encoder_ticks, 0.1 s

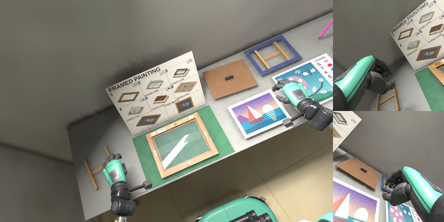R joints 34 86 -29 120 30 -41 64, 576 -364 164, 46 -4 -89, 88 -8 46, 19, tips 15 30 124, 21 64 125, 4 64 125, -12 65 122, -28 67 109. L joints 41 87 -37 120 29 -41 66, 578 365 165, 47 3 -88, -88 -9 -47, 20, tips 15 -29 125, 21 -64 125, 4 -64 125, -12 -65 121, -27 -67 109. Torso joints 196. Base. Camera 323 120 1009, 42 -2 -91, -37 -92 -15
2430,3031,1722,3412,2393,1578,2773,19,15,30,124,21,64,125,4,64,125,-12,65,122,-28,67,109,2518,3036,1629,3413,2378,1579,2798,20,15,-29,125,21,-64,125,4,-64,125,-12,-65,121,-27,-67,109,196,0,0,2048

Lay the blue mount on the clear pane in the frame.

2429,3031,1721,3410,2394,1580,2773,19,15,30,124,21,65,125,4,64,126,-12,65,122,-27,67,110,2519,3033,1630,3413,2378,1576,2796,20,15,-29,125,21,-65,125,4,-64,125,-12,-66,121,-27,-67,109,196,5,-52,2048
